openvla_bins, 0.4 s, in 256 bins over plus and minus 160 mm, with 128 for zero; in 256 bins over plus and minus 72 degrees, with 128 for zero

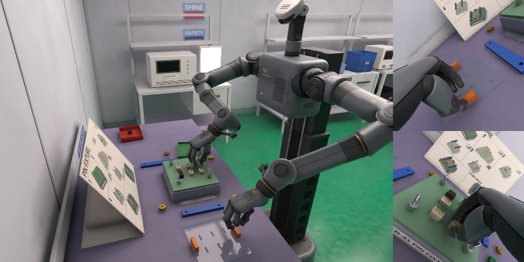R 7 129 1105, -13 91 39, -92 4 -40, 11, tips 17 33 124, 25 61 124, 6 60 125, -14 43 56. L 128 291 835, -13 91 39, 95 -1 33, 24, tips 17 -27 124, 25 -67 124, 6 -67 124, -13 -41 66. Camera 1521, 0 -90 -43

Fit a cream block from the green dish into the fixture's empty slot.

128 134 131 128 128 128 0 128 128 128 128 128 128 128 128 128 128 128 128 128 128 128 128 128 128 63 128 128 128 128 128 128 128 128 128 128 128 128
